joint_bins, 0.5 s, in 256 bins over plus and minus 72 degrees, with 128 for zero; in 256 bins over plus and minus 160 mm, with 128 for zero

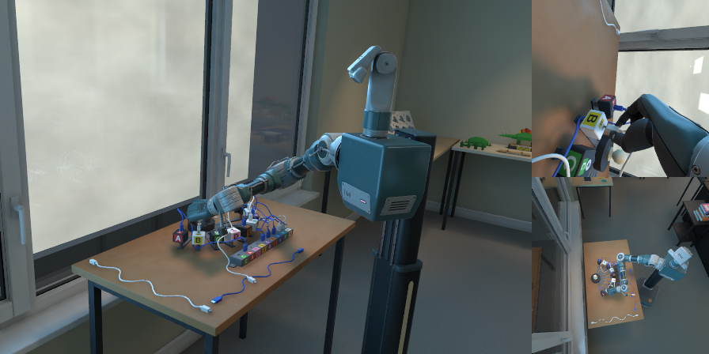R joints 1 63 -20 118 0 -96 35, 410 -467 104, -25 -70 -67, 94 -35 1, 1, tips 20 34 125, 16 56 126, 6 45 62, -10 43 56, -22 42 51. Torso joints 733. Base. Camera 872 1022 714, -42 -87 -26, -91 41 7

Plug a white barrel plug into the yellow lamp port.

127 128 128 127 128 129 128 0 128 128 128 128 128 128 128 128 128 128 128 128 128 128 128 128 128 128 128
